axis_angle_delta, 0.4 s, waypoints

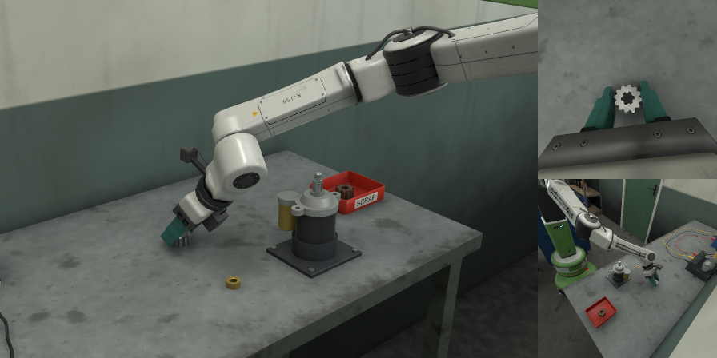R 961 318 22, 60 23 -77, 36 -93 0, 40. Camera -6 840 606, 73 -55 -40, -60 -80 2

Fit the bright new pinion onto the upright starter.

position: -0.4 -0.4 3.3; rotation: 0.07 0.11 -0.99 0.7; gripper: 0.1
